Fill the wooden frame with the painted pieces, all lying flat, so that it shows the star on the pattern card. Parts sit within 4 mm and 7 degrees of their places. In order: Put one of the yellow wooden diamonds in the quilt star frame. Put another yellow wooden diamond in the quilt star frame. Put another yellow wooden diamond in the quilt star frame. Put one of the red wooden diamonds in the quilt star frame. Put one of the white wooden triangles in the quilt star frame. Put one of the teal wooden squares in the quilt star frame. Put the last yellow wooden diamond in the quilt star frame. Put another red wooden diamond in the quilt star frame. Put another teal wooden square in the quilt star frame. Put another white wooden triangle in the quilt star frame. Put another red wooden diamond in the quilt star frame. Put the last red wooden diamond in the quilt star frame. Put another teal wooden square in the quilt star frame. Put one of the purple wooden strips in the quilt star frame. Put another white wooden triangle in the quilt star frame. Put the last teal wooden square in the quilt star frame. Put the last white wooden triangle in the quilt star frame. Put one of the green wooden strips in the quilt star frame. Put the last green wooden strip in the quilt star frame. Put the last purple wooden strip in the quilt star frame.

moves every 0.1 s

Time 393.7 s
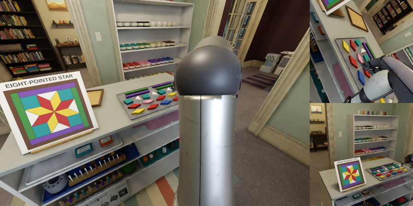C533 R529565373500600500424500565081t513490603i518589604m503590605r489590602e516515294 E451534

R499499499
E510502
E535506
E568511
E595516
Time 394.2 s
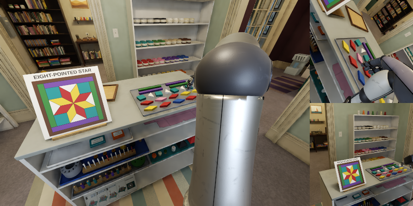C535 R551564367500600500435500576081t513490603i518589604m503590605r489590602e526515291 E460535

E606517
E595516
E566511
hold
hold
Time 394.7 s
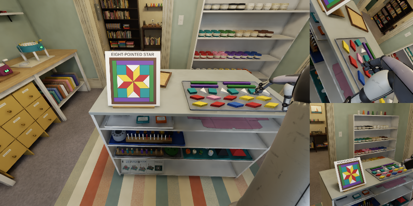C539 R599563336500600500469500595081t513490603i518589604m503590605r489590602e547514276 E483539

hold
hold
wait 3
R499496499e501497500
R499490499e501491500
R499481500e501483500
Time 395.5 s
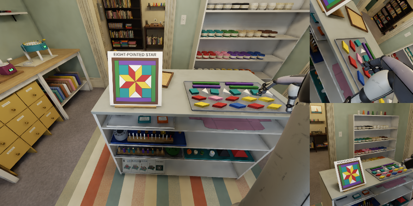C539 R600563335500600500470500595081t513490603i518589604m503590605r489590602e547514275 E483539

R499473500e501477500
R499468500e500474500
R499468499e500474500
R499471499e500475501
R499474500e501475501
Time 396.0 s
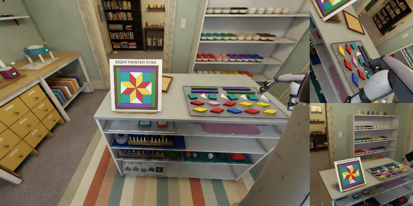C539 R600561335500600500470500595081t513490603i518589604m503590605r489590602e547515275 E483539

R499474500e501474500
R499474500e501474500
R499474499e501474500
R499475499e501474501
R499478500e501474501
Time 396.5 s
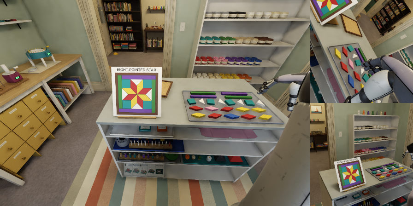C539 R600562335500600500470500595081t513490603i518589604m503590605r489590602e547515275 E483539

R499485500e501480501
hold
hold
hold
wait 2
E491502
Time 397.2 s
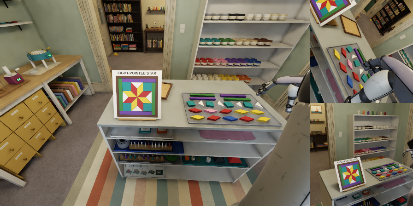C539 R600563336500600500470500595081t513490603i518589604m503590605r489590602e547514276 E483539

E467508
E434516
E405523
E392526
E400524
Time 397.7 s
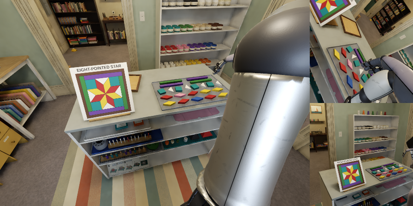C543 R561562364500600500441500581081t513490603i518589604m503590605r489590602e530512290 E464544

E429517
hold
hold
hold
hold
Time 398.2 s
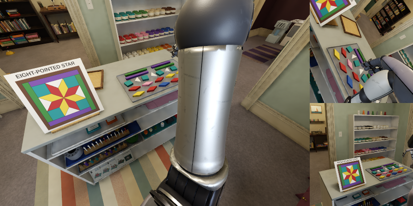C547 R527561376500600500423500564081t513490603i518589604m503590605r489590602e515511297 E450547

hold
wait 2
B500501499
B501504497
B502508494
B503511491
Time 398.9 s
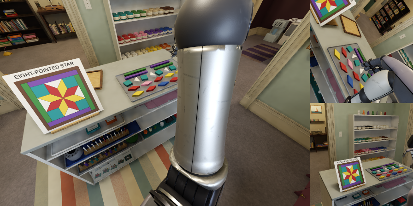C547 R526561376500600500423500564081t513490603i518589604m503590605r489590602e515511297 E450547

B503515488
B504519485
B505523482
B507526479
B508529476
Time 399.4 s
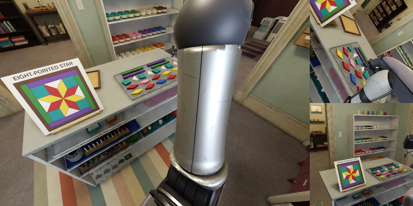C547 R526561376500600500423500564081t513490603i518589604m503590605r489590602e515511298 E450547

B508532474
B509536471
B510539469
B511542466
B512545463
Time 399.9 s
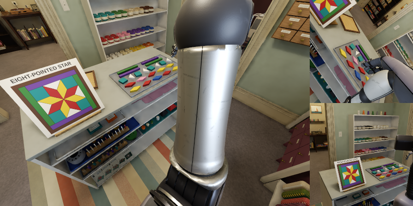C547 R526561376500600500423500564081t513490603i518589604m503590605r489590602e516511298 E450547

B513549461
B513551459
B514554457
B515556454
B516559452
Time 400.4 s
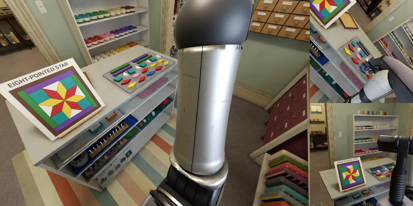C547 R526561376500600500423500564081t513490603i518589604m503590605r489590602e516511299 E450547

B516561450
B517563449
B518565447
B519567446
B519569444
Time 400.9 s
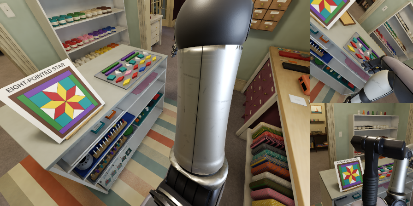C547 R526561376500600500423500564081t513490603i518589604m503590605r489590602e516511299 E450547

B520570443
B520572441
B521573441
B521574440
B521575439
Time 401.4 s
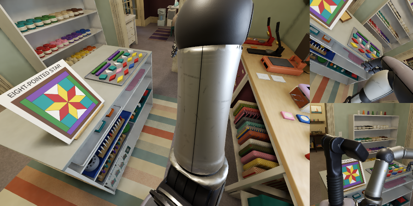C547 R526560376500600500423500564081t513490603i518589604m503590605r489590602e516511300 E450547

B521576438
B522576438
B522576438
B522576438
B522577437
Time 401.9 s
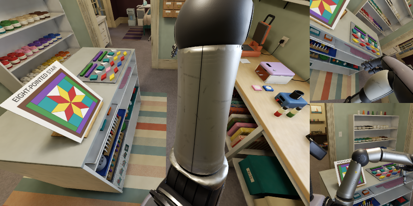C547 R526561376500600500423500564081t513490603i518589604m503590605r489590602e516511300 E450547

B522577437
B522576438
B522576439
B521575439
B521574439
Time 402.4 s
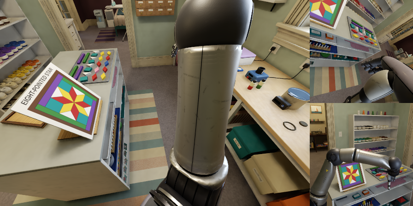C547 R527561376500600500423500564081t513490603i518589604m503590605r489590602e516511300 E450547

B520573440
B520572441
B520571443
B520569444
B519568445
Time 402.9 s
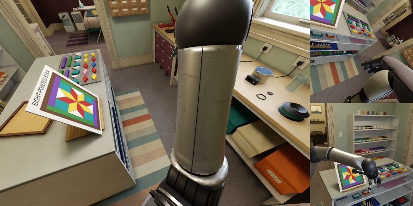C547 R527560376500600500423500564081t513490603i518589604m503590605r489590602e516511300 E450547

B518566446
B517564448
B517561450
B516559452
B515557454
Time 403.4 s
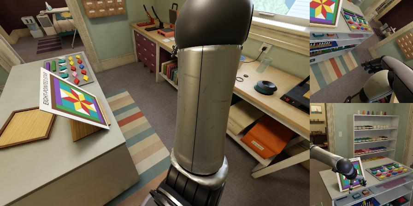C547 R527561376500600500423500564081t513490603i518589604m503590605r489590602e516511299 E450547

B514555456
B514552458
B513549460
B512546463
B511543465
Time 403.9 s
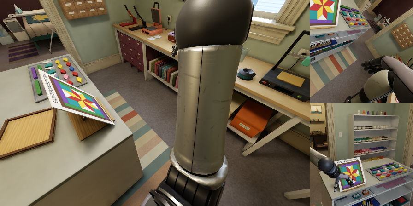C547 R527561376500600500423500564081t513490603i518589604m503590605r489590602e516511299 E450547

B511540467
B510537470
B508534473
B507530476
B507527478
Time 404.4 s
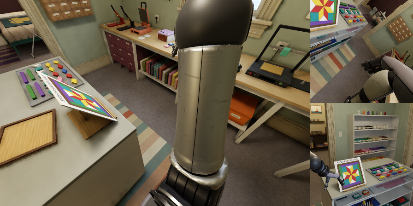C547 R527561376500600500423500564081t513490603i518589604m503590605r489590602e515511297 E450547

B506523481
B505520484
B504516487
B503512490
B501508493
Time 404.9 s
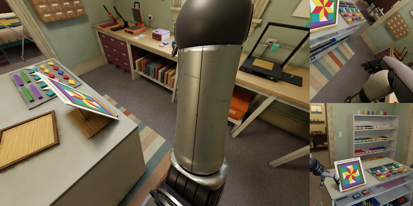C547 R527561376500600500423500564081t513490603i518589604m503590605r489590602e516511298 E450547

B501505496
hold
hold
hold
hold
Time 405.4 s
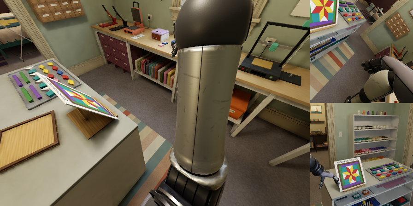C547 R526561376500600500423500564081t513490603i518589604m503590605r489590602e515511297 E450547

hold
E505500
E523500
E552500
E586500
E617500
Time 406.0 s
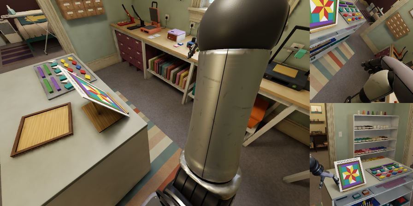C547 R550561369500600500434500576081t513490603i518589604m503590605r489590602e525511293 E460547

E639500
E648500
E645500
E629500
E603500
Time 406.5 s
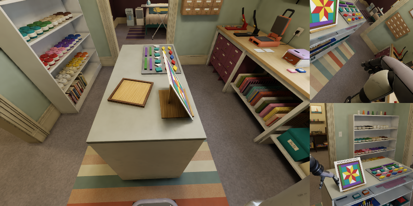C547 R628561299500600500502500600081t513490603i518589604m503590605r489590602e559511259 E502547

E567500
hold
hold
hold
hold
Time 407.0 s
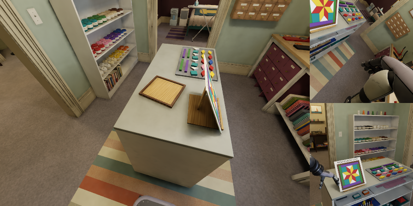C547 R640561267500600500525500597081t513490603i518589604m503590605r489590602e564511244 E515547

hold
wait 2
B500502500
B501507499
B502513498
B504520497
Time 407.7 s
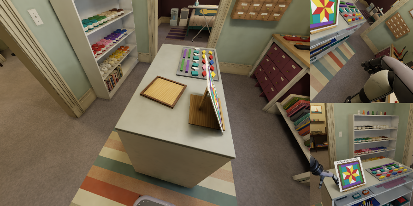C547 R640561267500600500525500597081t513490603i518589604m503590605r489590602e562511245 E515547

B505527496
B506533495
B506538494
B507544494
B508549493
